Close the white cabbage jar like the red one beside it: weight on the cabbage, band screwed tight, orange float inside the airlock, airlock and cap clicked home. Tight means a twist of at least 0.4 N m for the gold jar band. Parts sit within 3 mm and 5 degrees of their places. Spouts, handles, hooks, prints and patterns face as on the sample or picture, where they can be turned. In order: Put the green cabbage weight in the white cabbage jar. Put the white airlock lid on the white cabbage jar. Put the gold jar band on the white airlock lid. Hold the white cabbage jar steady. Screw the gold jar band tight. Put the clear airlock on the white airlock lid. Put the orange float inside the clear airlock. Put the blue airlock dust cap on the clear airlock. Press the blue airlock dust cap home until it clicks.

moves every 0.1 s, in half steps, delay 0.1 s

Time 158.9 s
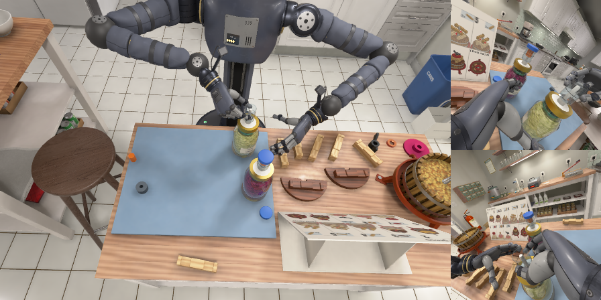C558 R523658384583556499499499400018t518524624i517569625m506545563r490543556l478542551e407621429 L547678379410541515517500599096t515525616i521381616m504381618r487381614l472387596e653646448

hold
R502510499
R502500499
R502494499t502540483
R502492499
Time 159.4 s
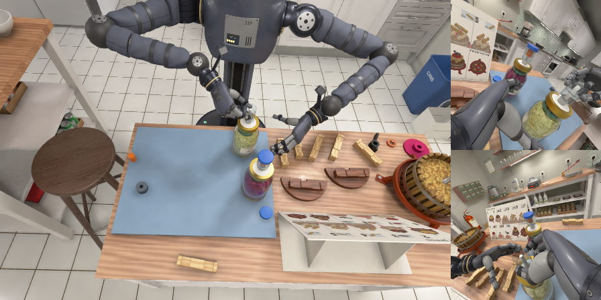C558 R524657384582557499499500400018t517523624i516568625m506545563r490543556l478542551e407620429 L547679379410541515517500599096t515525616i521381616m504381618r487381614l472387596e653646448

R500494500
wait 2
R500496500t503522494i503478493
Rt501500500i501500500
Rt500499500i500502500
Rt500498500i500503500
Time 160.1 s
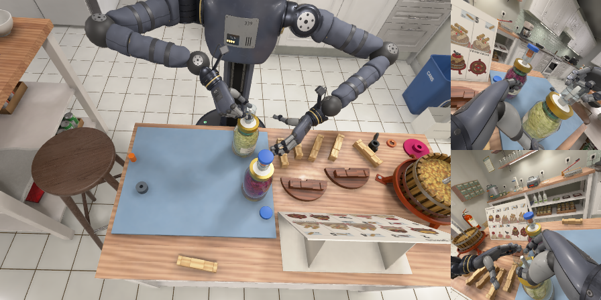C558 R524656383582557499499500400021t515521624i515570625m506545563r490543556l478542551e408619429 L547679379410541515517500599096t515525616i521381616m504381618r487381614l472387596e653646448

Rt501498500i500503500
Rt501493499i500507500m500499503r500499502l500499501
Rt501490500i500510500m500499507r500500504l501497503
Rt500493500i500508500m500498507r500499505l500499504
Ri500504500m500499507r500497505l501498504
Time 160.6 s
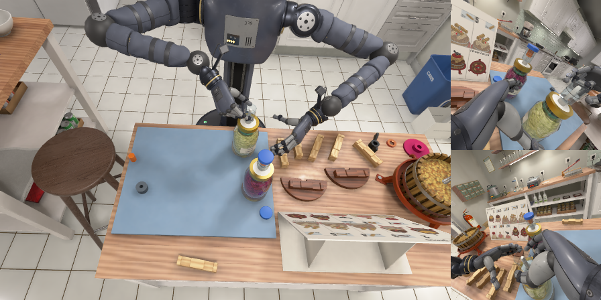C558 R524656383582557499499500400033t516513624i515579625m506544567r490543559l479540553e407619429 L547679379410541515517500599096t515525616i521381616m504381618r487381614l472387596e653646448

Rm500500505r500497504l500499506
R496488500t500501500r500498503
R487466500m500501502r500500502
R467456500r500500502
R439458497500502500500e463454557
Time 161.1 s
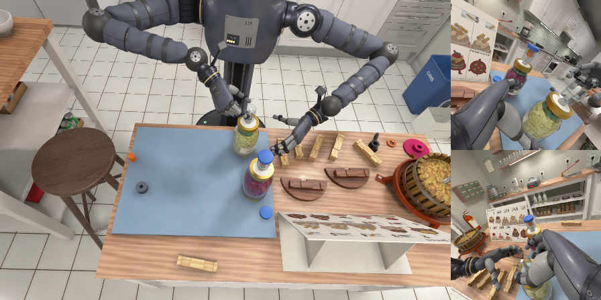C558 R522651383582557499499500400035t516512624i515581625m506544574r490540564l478539559e406616430 L547679379410541515517500599096t515525616i521381616m504381618r487381614l472387596e653646448

R418476494500504500500r500500502e451466571
R405504491500506500500e449492575
R403528490501506502500
R406540488501508502500
R409544489500510500500
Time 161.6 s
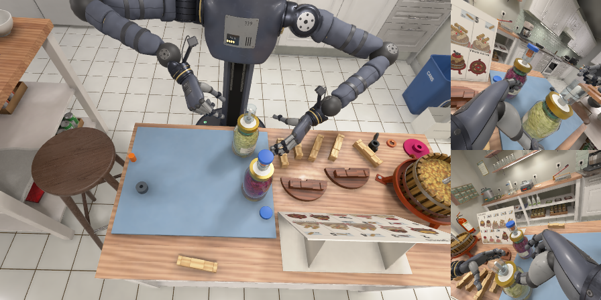C558 R498651381582558495494500400035t516512624i515581625m506544574r490540566l478539559e394611448 L547679379410541515517500599096t515525616i521381616m504381618r487381614l472387596e653646448

R410548491501510502500
R410546491501510502500e477510555
R409544489501510502500e482514550
R409544489501510502500e479530554
R409546489501510502500e482538550
